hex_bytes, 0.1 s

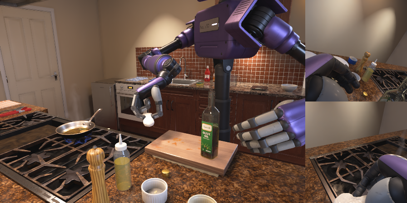R -37 360 1026, 2 87 -50, -100 -2 -7, 11, tips 29 53 197, 31 101 199, 11 79 109, -18 75 97, -39 74 88. L 340 294 735, -65 48 58, 68 2 74, 89, tips 26 -24 218, 37 -140 219, 7 -140 219, -22 -141 212, -48 -144 191. Camera 504, -1 25 97, 100 3 0

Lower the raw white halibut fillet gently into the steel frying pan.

7A490E7D98017E9808FFF800800800800800800800800800800800800800800800800800800800800800775800800800800800800800800800800800800800800800
